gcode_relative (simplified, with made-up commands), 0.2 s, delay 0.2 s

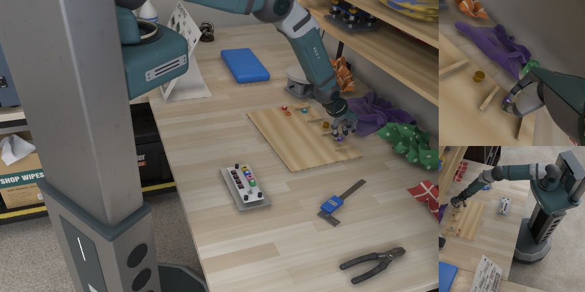R 668 -284 24, 2 4 -100, 87 -50 0, 5, tips 15 31 124, 16 58 125, 6 44 74. Base. Camera -430 -616 761, 64 49 -59, 62 -79 2

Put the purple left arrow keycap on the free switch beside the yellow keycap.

G91 G1 X-22.6 Y9.7 Z18.1 A0.0 B0.0 C0.0 S0.0
M100 (thumb) -0.2 1.2 -0.4
M100 (middle) 0.0 0.0 -1.3
